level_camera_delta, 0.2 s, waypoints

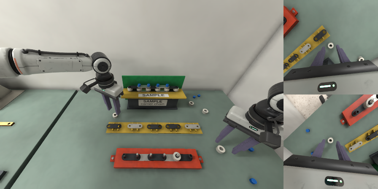R 335 425 171, 0 100 0, -70 0 71, 48. L -145 426 348, 0 100 0, -86 0 51, 48. Base. Camera 485, 0 68 74, 100 0 0

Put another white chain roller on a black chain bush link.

R501502500500500499500 L499500499500499501500 B500500500
